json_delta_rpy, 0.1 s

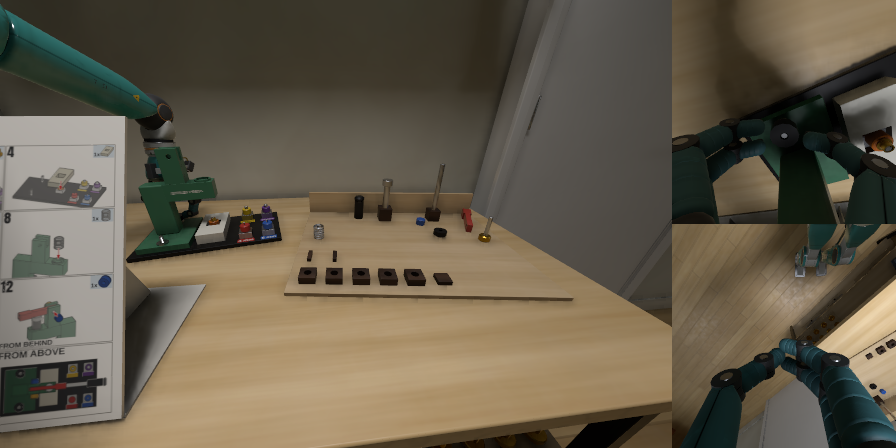R 332 -272 336, 0 1 -100, 0 100 1, 0, tips 0 -7 145, 12 3 146, -12 3 146. L 350 677 37, -9 -4 -99, 44 -90 0, 36, tips 0 27 130, 12 -26 130, -12 -26 131. Base. Head 37 26. Camera 181 55 267, 72 54 -44, 60 -80 0

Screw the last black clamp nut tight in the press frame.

{"left": {"position": {"x": 2.2, "y": 1.6, "z": 13.1}}}
